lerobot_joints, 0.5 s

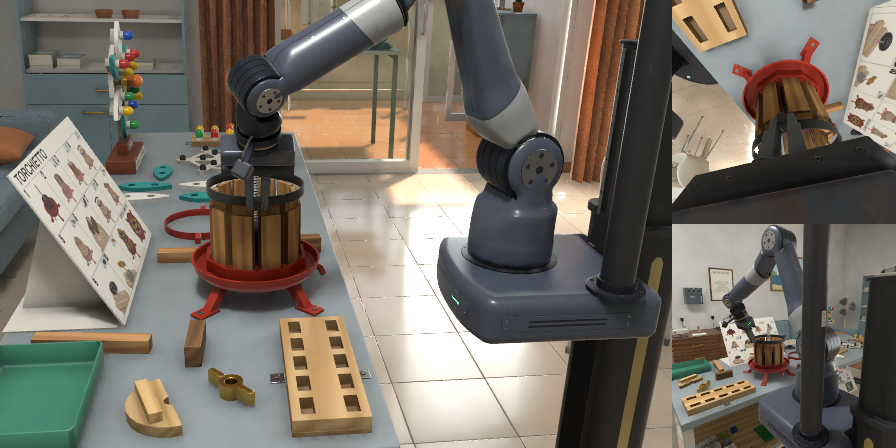R joints -12 31 88 -27 68 113, 496 -5 207, 1 -43 -90, 100 1 0, 12. Torso joints 517. Base. Camera 516 1128 587, -12 -93 -35, -99 12 2
{"j1.pos": -11.8, "j2.pos": 31.3, "j3.pos": 87.8, "j4.pos": -27.1, "j5.pos": 68.4, "j6.pos": 113.2, "grip.pos": 11, "t1.pos": 517.0, "forward.pos": 0.0, "left.pos": 0.0, "turn_left.pos": 0.0}

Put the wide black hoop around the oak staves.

{"j1.pos": -9.7, "j2.pos": 31.1, "j3.pos": 87.9, "j4.pos": -23.3, "j5.pos": 66.5, "j6.pos": 109.8, "grip.pos": 0, "t1.pos": 517.1, "forward.pos": 0.0, "left.pos": 0.0, "turn_left.pos": 0.0}
